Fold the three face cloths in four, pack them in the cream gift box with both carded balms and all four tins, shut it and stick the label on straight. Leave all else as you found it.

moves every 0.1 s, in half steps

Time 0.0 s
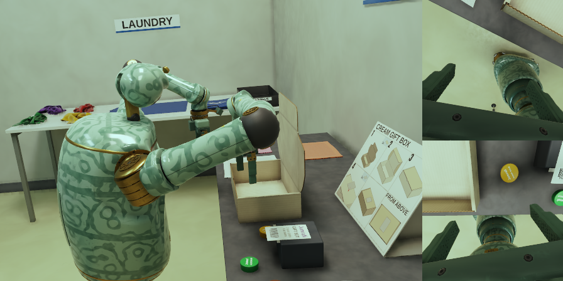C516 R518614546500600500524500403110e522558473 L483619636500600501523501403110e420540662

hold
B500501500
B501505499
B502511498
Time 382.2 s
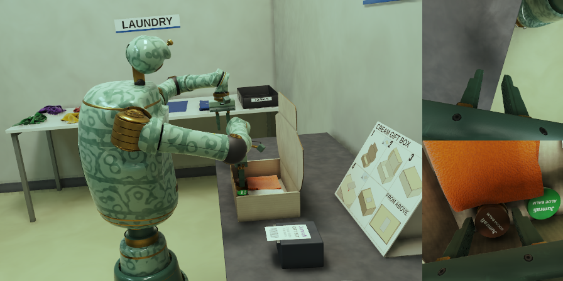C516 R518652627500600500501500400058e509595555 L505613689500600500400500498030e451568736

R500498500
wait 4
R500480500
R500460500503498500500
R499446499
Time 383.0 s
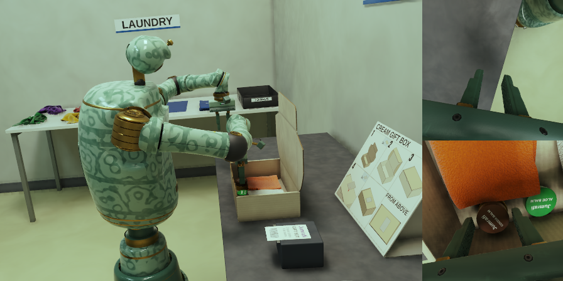C516 R518648627500600500502500400058e510592554 L505613689500600500400500498030e451568736

R500442497500498500506
R503438492
R503440486500500500504
R505448479
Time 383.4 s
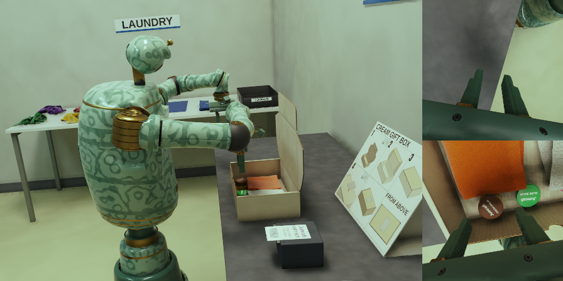C516 R518636625500600501503501400068e512583552 L505613689500600500400500498030e451568736

R505458479
R505474487
R502490496
hold
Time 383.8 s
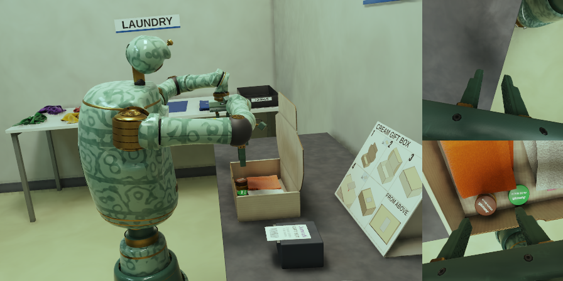C516 R519630623500600501502501400068e513579550 L505613689500600500400500498030e451568736

hold
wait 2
R500498473500498500500e503506473
R500496443500496500500e505506446
R502494428500496500500e506502432
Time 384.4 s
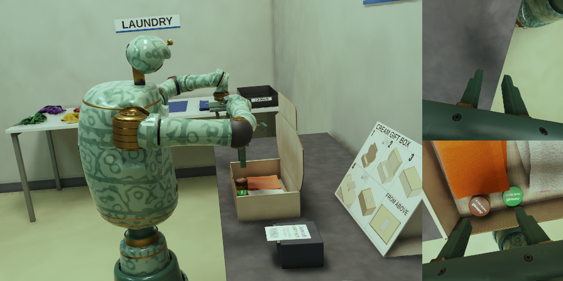C516 R519630617500600501504501400068e514580544 L505613689500600499400500498030e451568736

R500492426500496500500e503498432
R499492428499496501500e499498431
R499492425499494501500
R498494421499494501500
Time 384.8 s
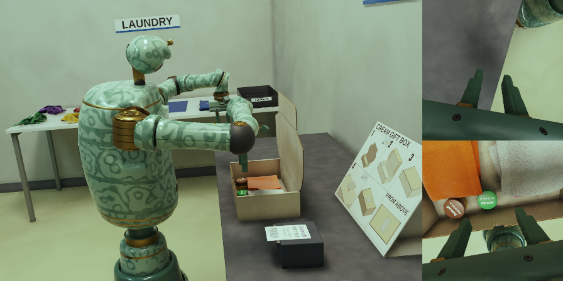C516 R519628602500600501507501400068e513580529 L505613689500600499400500498030e451568736

R498494418499494501500
R498492415499494501500
R498492409499494501500e475500417
R497492405500494500500e467504414
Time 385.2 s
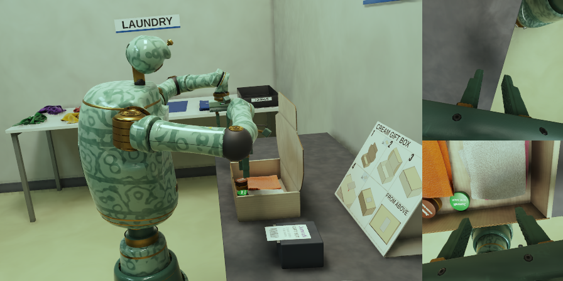C516 R519627584500600501512501401068e509579512 L505613689500600499400500498030e451568736

R497492402499494499500e461502413
R494490399497492500500e454498412
R494492396499492501500
R495492394499492501500
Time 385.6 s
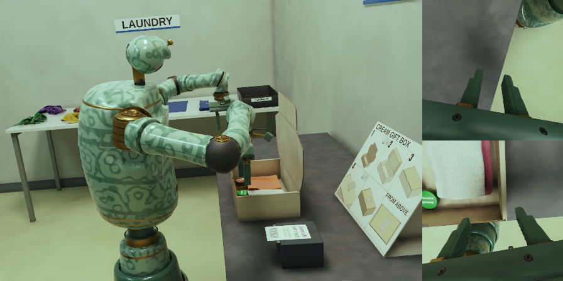C516 R518625563501600500517500401068e499579493 L505613689500600499400500498030e451568736

R493490392499492501500
R490490389499490501500
R489490388499488501500
R486492388499488501500
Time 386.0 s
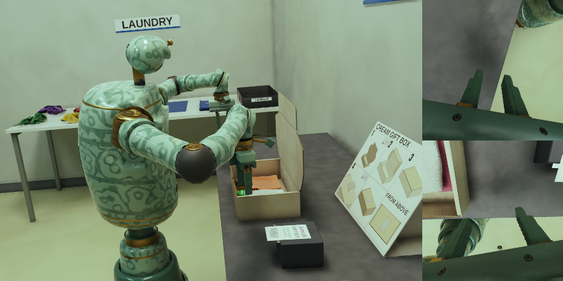C516 R516624540500600500524500403068e483578476 L505613689500600499400500498030e451568736

R485492389499488501500
R482492392499488501500
R480490396500488500500
R477492401500488500500
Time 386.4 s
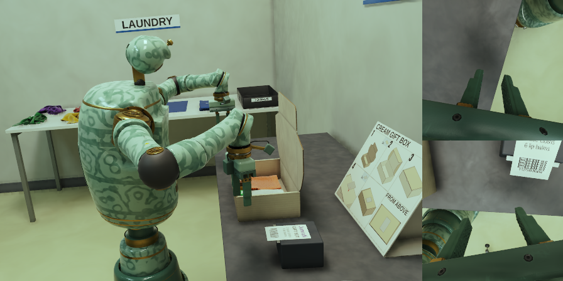C516 R513622517500600500533500406068e462575465 L505613689500600500400500498030e451568736

R474494404499488501500
R474494410499490501500
R474494415499492501500
R469496422500492500500
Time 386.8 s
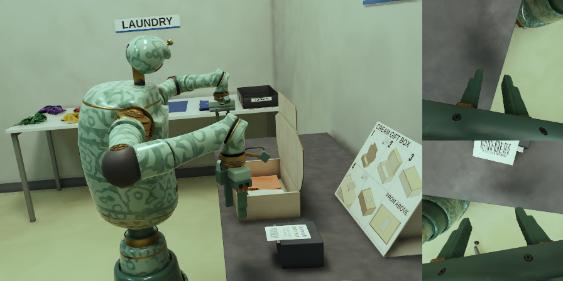C516 R507621498500600500540500408068e445570460 L505613689500600500400500498030e451568736

R466496428500490500500
R462496432500490500500
R459496437500492500500
R456496440499492501500
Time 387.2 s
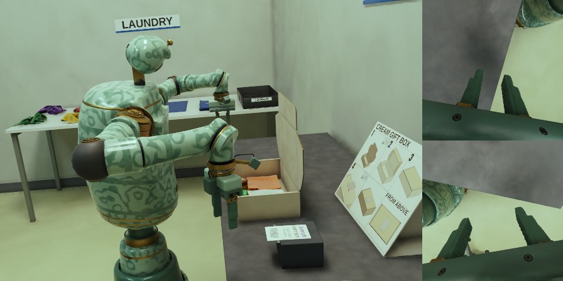C516 R499620483500600501546500411068e430565460 L505613689500600500400500498030e451568736

R457498442499492501500
R457498444500494500500
R460498450500494500500
R473498468
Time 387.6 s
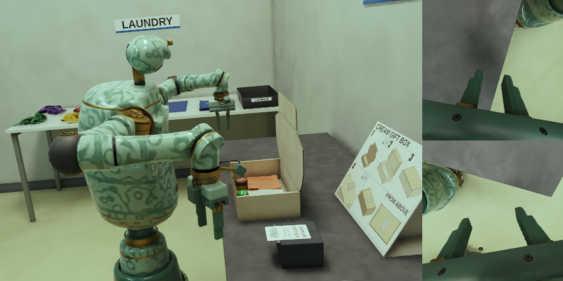C516 R490620471500600500551500414068e418562463 L505613689500600500400500498030e451568736

hold
hold
hold
hold
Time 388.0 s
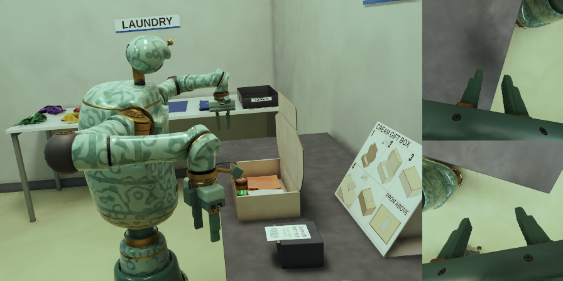C516 R489620470500600500551500414068e417561463 L505613689500600500400500498030e451568736

hold
B500499502
B499495506
B498489513
B497482521
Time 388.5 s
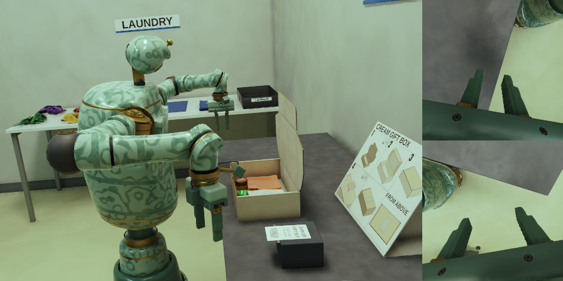C516 R491620469500600500553500415068e419561461 L503614688500600499400500497030e448568734

B497476528
B497471534
B496467540
B495462546
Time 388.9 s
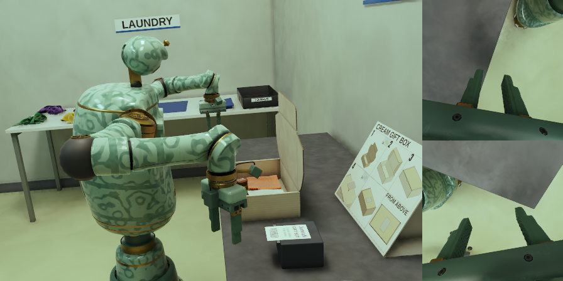C516 R502620465500600500561500421068e431561450 L493613684500600500401500487030e434568725

B495458551
B495454555
B495451558
B494449561
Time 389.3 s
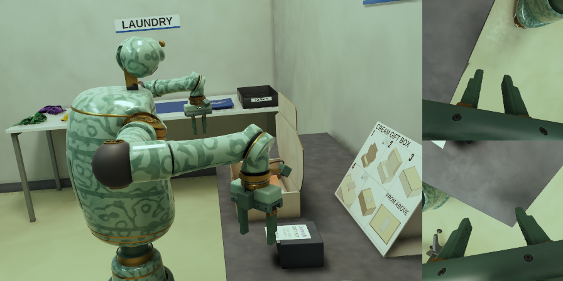C516 R521620460500600500572500431068e453561434 L477613676501600500404500471030e412568706

B494448562
B494448563
B495448563
B495449561
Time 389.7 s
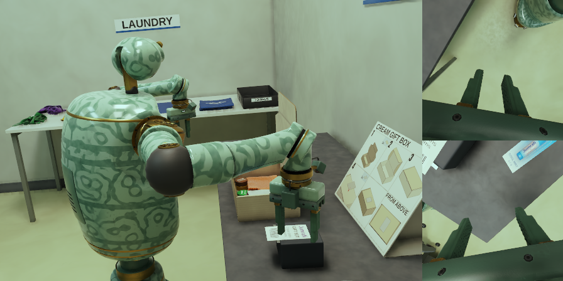C516 R543620459500600500584500446068e482561421 L461613663501600500411500454030e391568681

B495450559
B495452557
B495455554
B495459549
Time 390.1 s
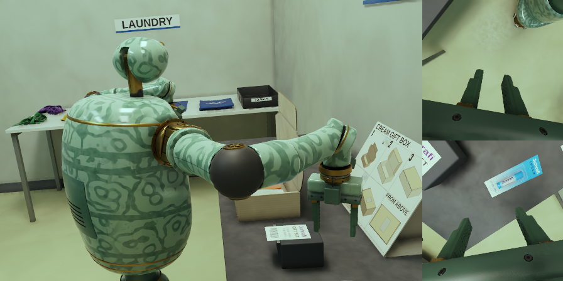C516 R564620462500600500592500461068e509561414 L448613648501600500420500440030e377568655

B495463544
B496468538
B496473532
B497478526
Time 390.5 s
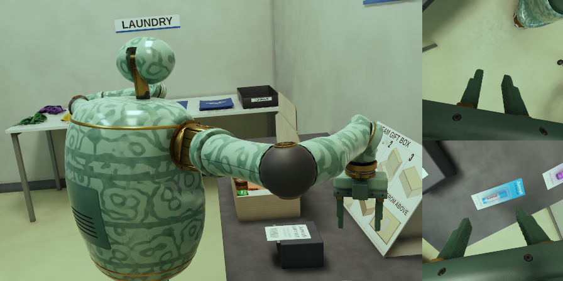C516 R578620465500600500596500471068e529561412 L441613637501600500428500431030e369568635

B498485519
B499491511
hold
hold
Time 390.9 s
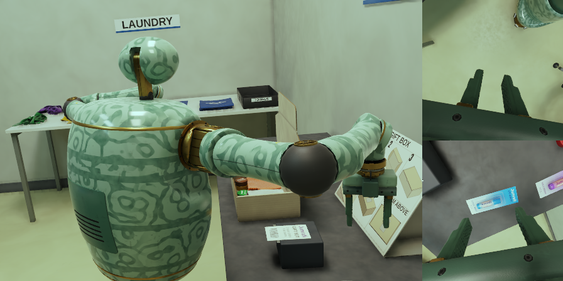C516 R582620467500600500597500475068e536561411 L439613634501600500430500428030e367568629

R504500499
R530502494504494499500
R560504491508486500500
R581510491511482500500
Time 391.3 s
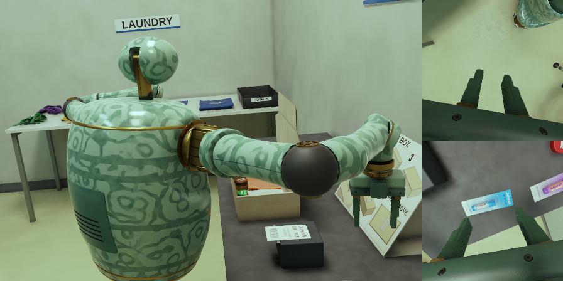C516 R588620466500600503598501480068e538562412 L439613634501600500430500428030e367568629

R591516492513480499500
R595522497514478498500
R598528500514478498500
R592534505511482498500
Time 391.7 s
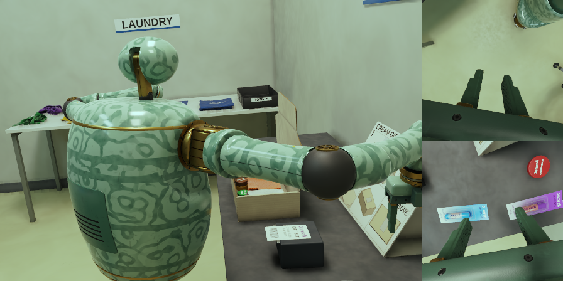C516 R608625465499599512600502495068e547567419 L439613634501600500430500428030e367568629

R586540511507490496500
R573542514504494496500
R559540517504496496500
R534526510
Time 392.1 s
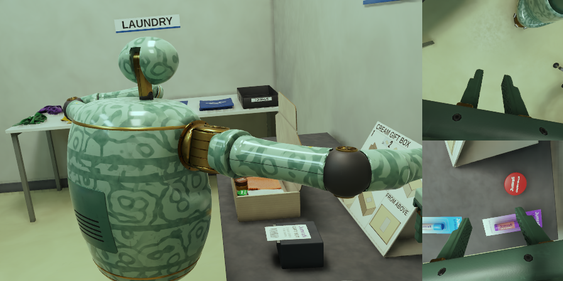C516 R624633468499599517600501501068e557571430 L439613634501600500430500428030e367568629

hold
R501500499
hold
hold
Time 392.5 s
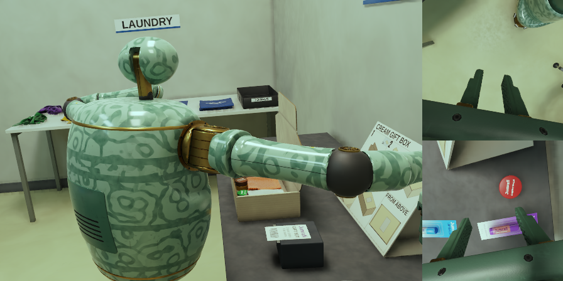C516 R625634468500599517600500501068e558572431 L439613634501600500430500428030e367568629

hold
hold
R514510506
R529522514
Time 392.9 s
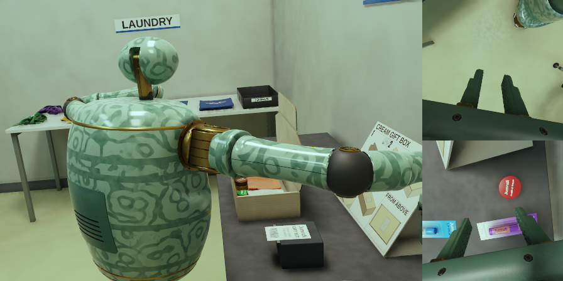C516 R626635468500599517600500501068e559572432 L439613634501600500430500428030e367568629

R539532521501498501500
R539538521
R529544520
R520550519
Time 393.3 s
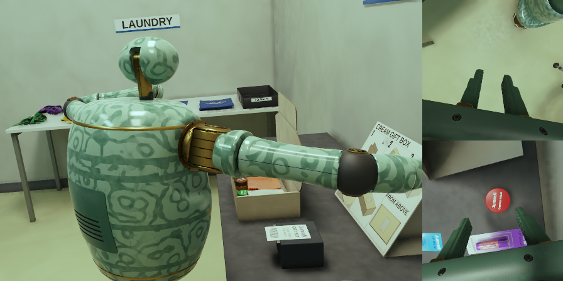C516 R634643473499598518600501502068e565577443 L439613634500600500430500428030e367568629

R515552516
R509552513
R505550512
R502544509
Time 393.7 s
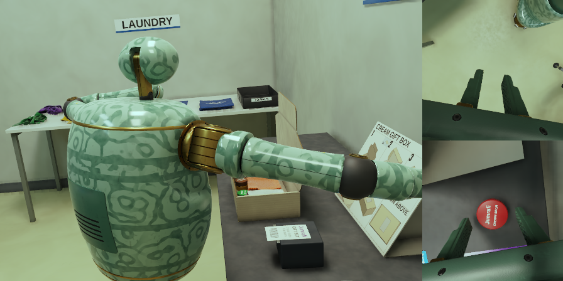C516 R636655476499598518600501502068e568582450 L439613634501600500430500428030e367568629

R500524506
R499508501
R499500499
hold
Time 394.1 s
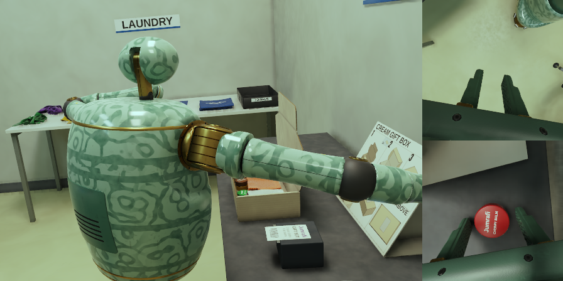C516 R636658476499598518600500502068e568584451 L439613634501600500430500428030e367568629

R500498500500500500495
R500498500
hold
R500498500500500500495
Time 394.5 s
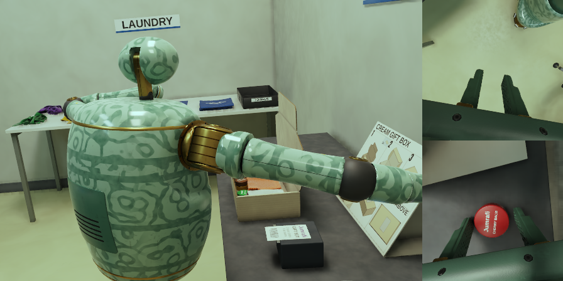C516 R636658476499598518600500502063e568584451 L439613634501600500430500428030e367568629

hold
R499500499500500500495
R499500499
R499500499500500500495
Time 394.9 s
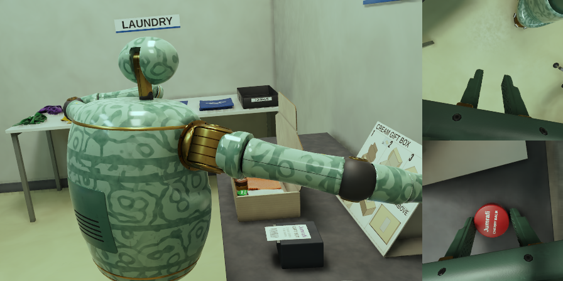C516 R636658476499598518600500502053e568584451 L439613634500600500430500428030e367568629

Re501492501
R500498500500500500495
hold
R500500500500500500495
R500500500500500500504
